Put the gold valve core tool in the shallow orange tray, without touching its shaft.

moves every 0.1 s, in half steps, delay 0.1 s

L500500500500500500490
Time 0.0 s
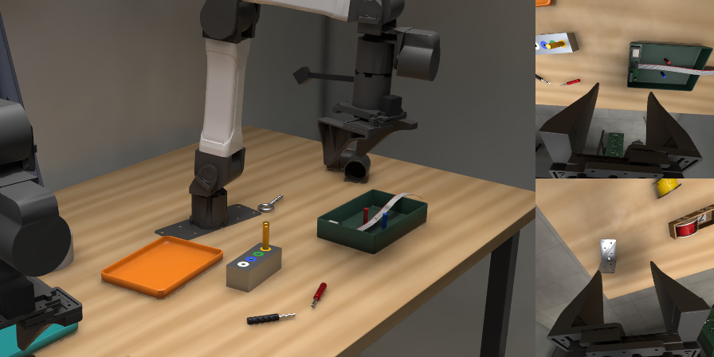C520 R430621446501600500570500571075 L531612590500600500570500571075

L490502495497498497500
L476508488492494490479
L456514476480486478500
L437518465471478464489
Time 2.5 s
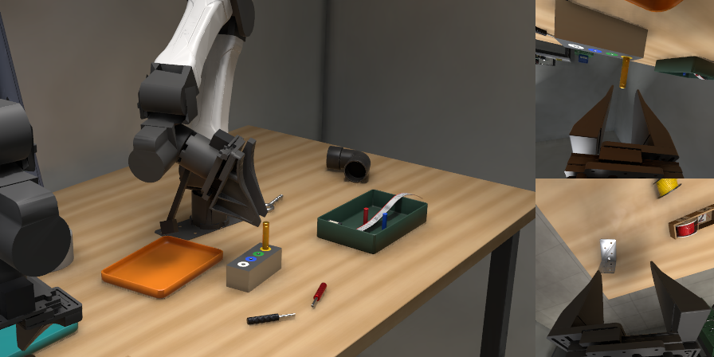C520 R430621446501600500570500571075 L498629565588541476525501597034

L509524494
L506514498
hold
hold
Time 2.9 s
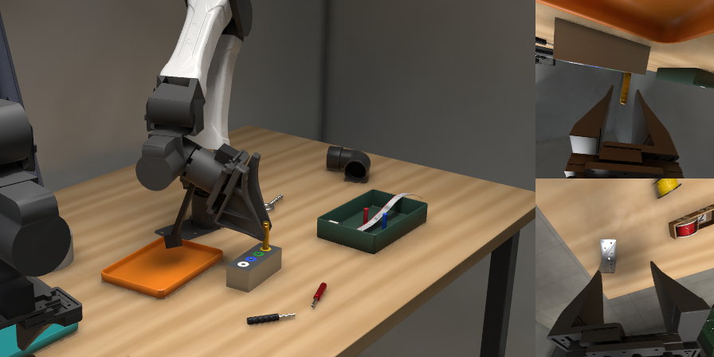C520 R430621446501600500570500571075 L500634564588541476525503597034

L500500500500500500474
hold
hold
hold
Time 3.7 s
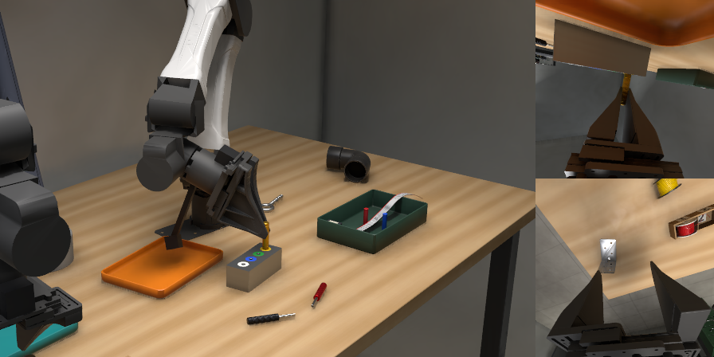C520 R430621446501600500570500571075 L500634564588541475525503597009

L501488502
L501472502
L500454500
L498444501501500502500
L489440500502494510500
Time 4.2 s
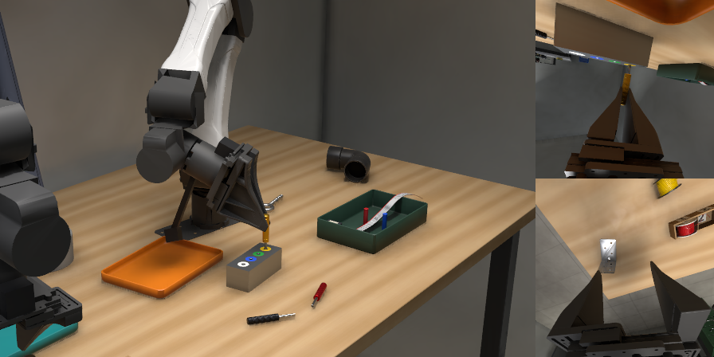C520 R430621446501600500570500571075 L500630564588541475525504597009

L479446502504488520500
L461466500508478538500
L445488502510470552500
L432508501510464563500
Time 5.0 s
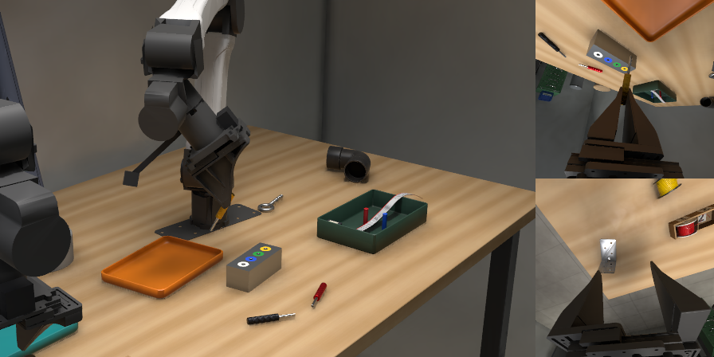C520 R430621446501600500570500571075 L483623564557582501495503600009

L435540499489462566500
L439542498484462564500
L443546497480462564500
L449550496475464563500
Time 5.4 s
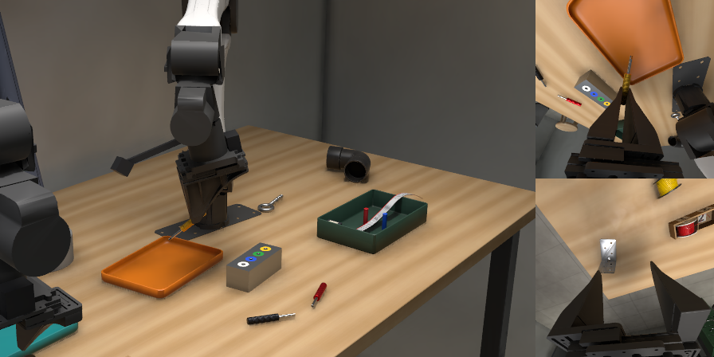C520 R430621446501600500570500571075 L473630564522598505473501596009

L455552496472466560500
L467550498473470551500
L476544499476474542500
L487532499483482528500
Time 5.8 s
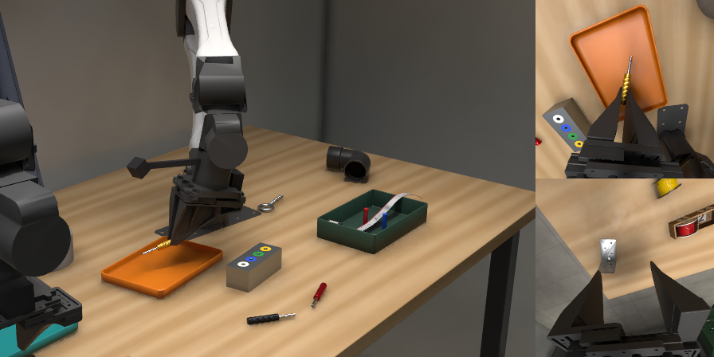C520 R430621446501600500570500571075 L463639563483598490451501587009

L493522498491490514500
L497512499496496506500
hold
hold
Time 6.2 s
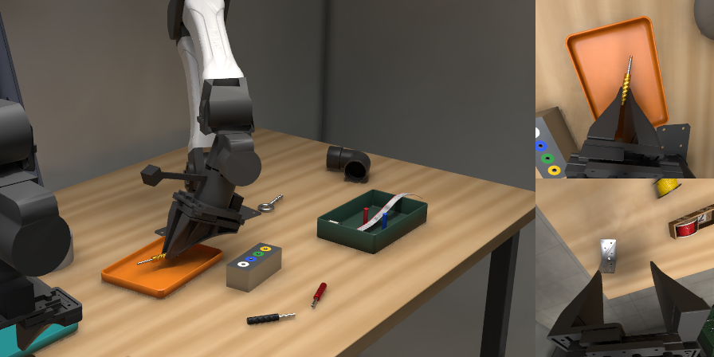C520 R430621446501600500570500571075 L461645563469592478442500582009

hold
L499506498499500503500
L501512497
L501514497
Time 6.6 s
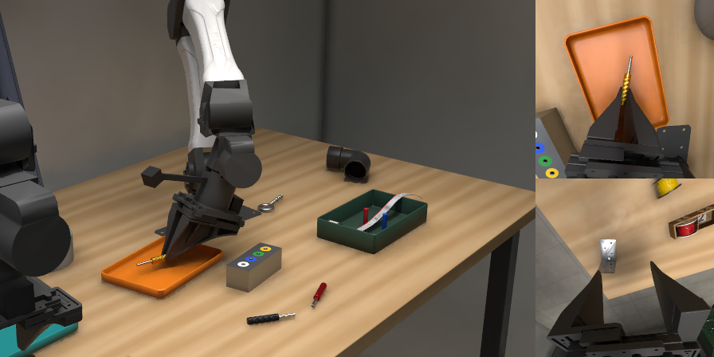C520 R430621446501600500570500571075 L461646563468592478442500582009

L501510497498500501500
L499506498
hold
hold
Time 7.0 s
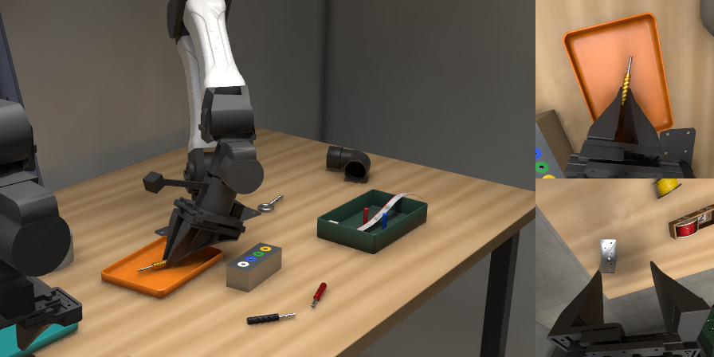C520 R430621446501600500570500571075 L462648563468592477442500581009

hold
L500500500498502501512
hold
hold
hold
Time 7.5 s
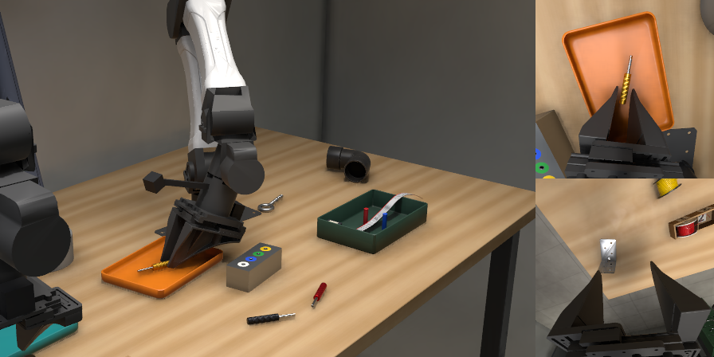C520 R430621446501600500570500571075 L462648563468592477442501582021

L499490498
L499476498
L499448498
L498414501501500502500
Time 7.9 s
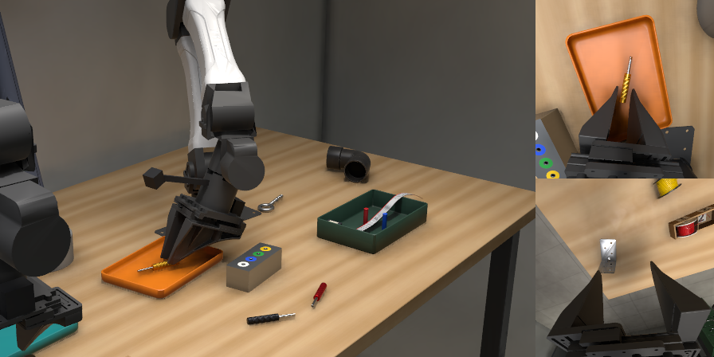C520 R430621446501600500570500571075 L462645563468592477443501582021

L496398501503500501500
L497404503
L499432503
L499464503
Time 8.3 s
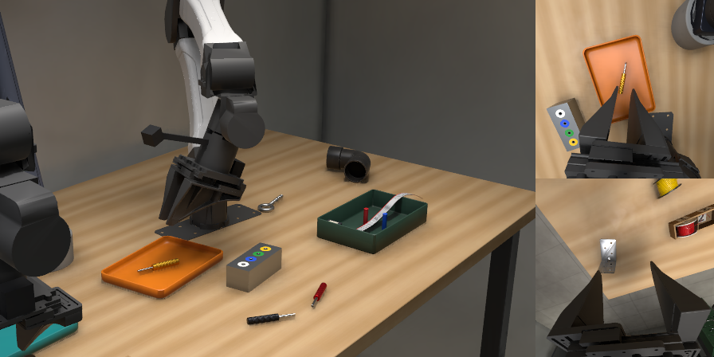C520 R430621446501600500570500571075 L461630563468592477443500582021

hold
L500496500
hold
hold
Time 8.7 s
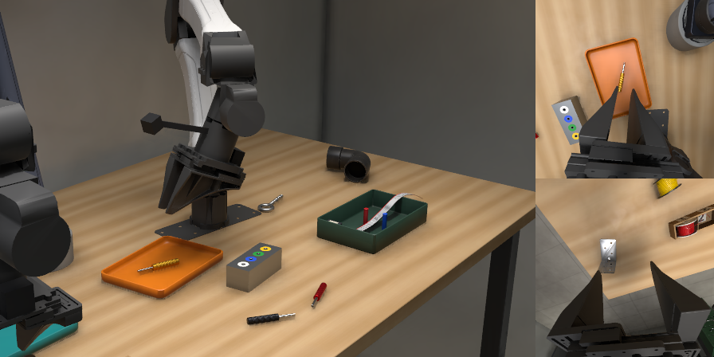C520 R430621446501600500570500571075 L461625563468592478443500582021

hold
hold
hold
hold
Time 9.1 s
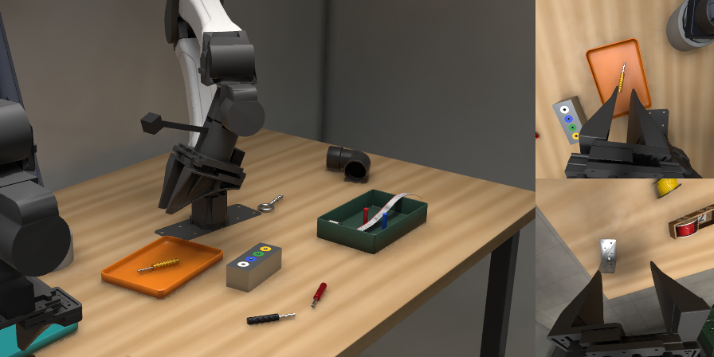C520 R430621446501600500570500571075 L461625563468592477443500582021

hold
hold
hold
hold
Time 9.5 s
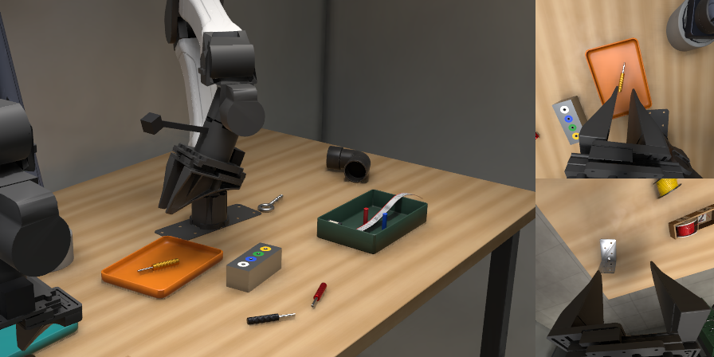C520 R430621446501600500570500571075 L461625563468592477443500582021

done
